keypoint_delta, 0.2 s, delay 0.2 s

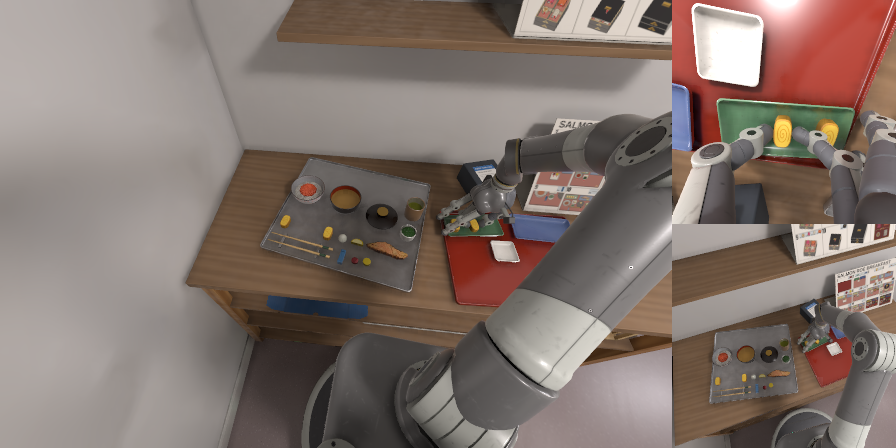R 450 731 518, 0 100 0, -100 0 -5, 25, tips 0 -27 175, 30 105 171, 0 22 178, -30 105 171. Base. Camera 766, 0 82 57, 100 0 0

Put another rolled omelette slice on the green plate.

R500500500506500500494500500t500499500i500515490m500504500r500516489 B500500500
